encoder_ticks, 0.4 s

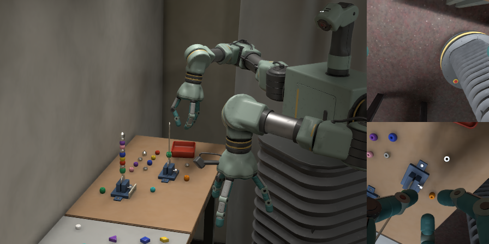R joints 85 110 -76 136 -116 100 40, 257 -463 170, 21 5 -98, -70 71 -11, 28, tips 0 -22 147, 19 11 146, -20 11 147. L joints 102 36 -92 101 -118 114 -63, 495 170 202, 0 0 -100, 0 -100 0, 142, tips 0 82 147, 71 -41 147, -71 -41 147. Torso joints 332. Base. Camera 1225 1135 844, -49 -81 -34, -86 51 2
3021,3300,1183,3592,733,3188,2506,28,0,-22,147,19,11,146,-20,11,147,3205,2461,1004,3193,711,3348,1329,142,0,82,147,71,-41,147,-71,-41,147,332,0,0,2048

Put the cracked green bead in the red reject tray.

3072,3225,1263,3571,774,3147,2586,28,0,-23,147,18,11,147,-20,12,147,3205,2460,1004,3193,711,3348,1329,142,0,82,147,71,-41,147,-71,-41,147,332,0,0,2048
